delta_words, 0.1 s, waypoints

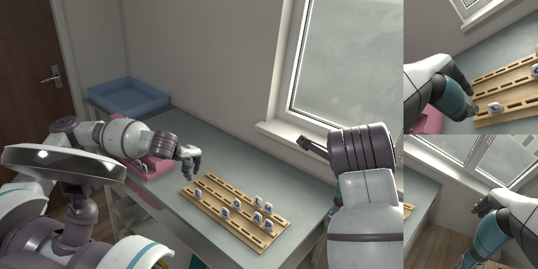R 330 490 468, 1 100 0, 81 -1 58, 119, tips 21 -14 152, 30 130 154, 6 130 155. L -27 781 944, 6 99 9, -55 11 -83, 8, tips 21 -38 154, 23 -78 154, 9 -54 93. Camera 1738, 1 53 85, 100 -1 0

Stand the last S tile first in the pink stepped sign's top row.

R right 0 tipaway 0t500500500i500500500m500500500 L right 89 down 28 near 84 tipaway 1 ccw 1 close 1t500499499i501501500m500500500
